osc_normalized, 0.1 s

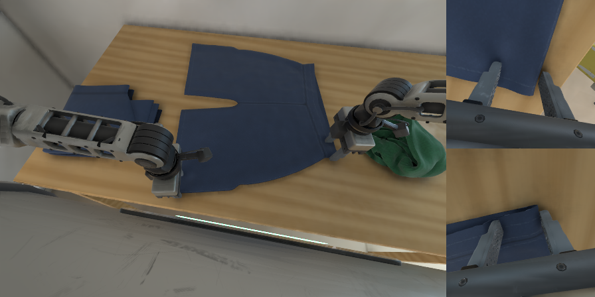R 413 -258 15, 0 1 -100, -99 -13 0, 50. L 233 155 14, 0 0 -100, -98 -20 0, 50. Base. Head 10 62. Camera 102 11 503, 46 8 -88, 17 -99 0

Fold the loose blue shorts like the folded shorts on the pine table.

[0.000, 0.000, 0.000, 0.000, 0.000, 0.000, 0.09, 0.000, 0.000, 0.000, 0.000, 0.000, 0.000, 0.09, 0.000, 0.000, 0.000, 0.000, 0.000]
